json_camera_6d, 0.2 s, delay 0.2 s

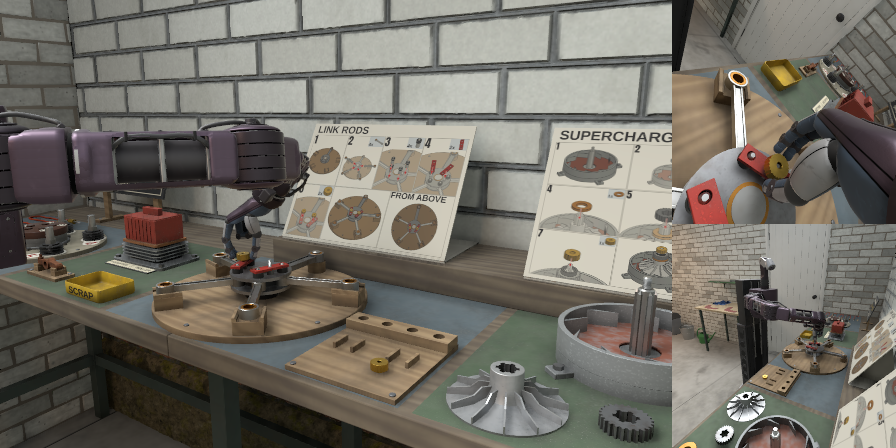R -182 57 1107, 1 98 21, -94 -6 33, 29, tips 12 19 105, 20 60 106, 6 60 106, -8 33 55, -18 33 50. Base. Camera 384, -1 -98 -22
{"arm": {"position": [-0.182, 0.057, 1.107], "rotation": [-0.339, 0.204, -0.918, -0.941, -0.063, 0.333], "gripper": 0.029, "thumb": [0.012, 0.019, 0.105], "index": [0.020, 0.060, 0.106], "middle": [0.006, 0.060, 0.106], "ring": [-0.008, 0.033, 0.055], "little": [-0.018, 0.033, 0.050]}, "base": [0.000, 0.000, 0.000]}

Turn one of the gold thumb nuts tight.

{"arm": {"position": [-0.182, 0.058, 1.107], "rotation": [-0.392, 0.199, -0.898, -0.920, -0.073, 0.385], "gripper": 0.006, "thumb": [0.013, 0.025, 0.105], "index": [0.020, 0.052, 0.106], "middle": [0.006, 0.054, 0.106], "ring": [-0.008, 0.033, 0.055], "little": [-0.018, 0.033, 0.050]}, "base": [0.000, 0.000, 0.000]}
